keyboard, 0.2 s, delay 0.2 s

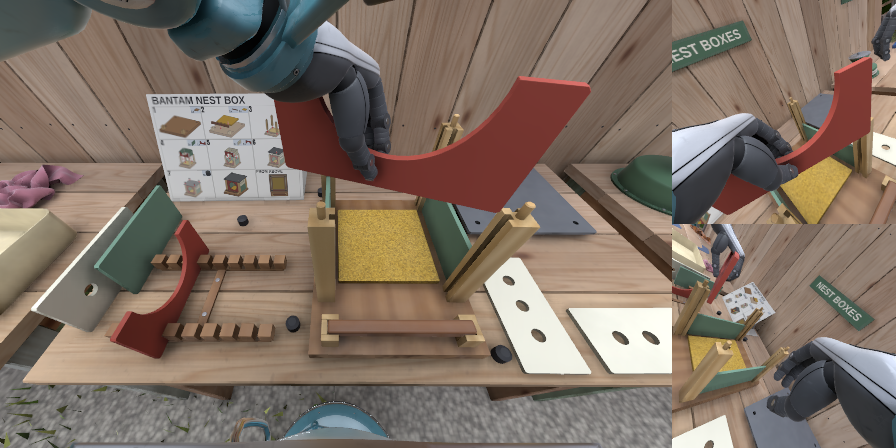R 400 124 203, -14 97 21, -54 -25 80, 23, tips 15 28 124, 24 66 126, 6 66 126. L 39 142 218, 34 94 -4, -34 8 -94, 3, tips 15 -38 124, 24 -56 125, 7 -56 125. Base. Head 0 48. Camera 495, 0 74 67, 100 0 0

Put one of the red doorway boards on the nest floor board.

L> d20 f5 s1 q6 x3
